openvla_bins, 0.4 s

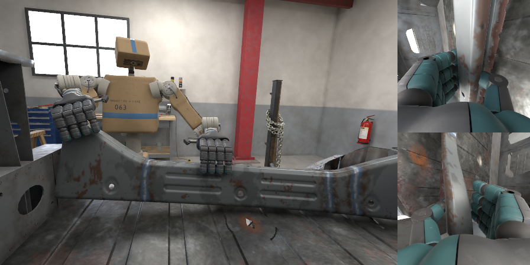R -382 12 624, 48 76 -43, 16 -56 -81, 46, tips 0 -40 181, 43 31 184, 14 31 184, -14 31 184, -43 31 184. L 57 132 650, 2 63 -78, -9 78 62, 2, tips 0 17 176, 43 -11 182, 14 -11 182, -14 -11 182, -43 -11 182. Camera 1217, 4 -98 -18

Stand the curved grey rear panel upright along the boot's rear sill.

128 128 128 128 128 128 51 128 132 128 128 123 128 128 123 128 128 123 128 128 123 128 128 128 128 128 128 128 0 128 128 128 128 128 128 128 128 128 128 128 128 128 128 128
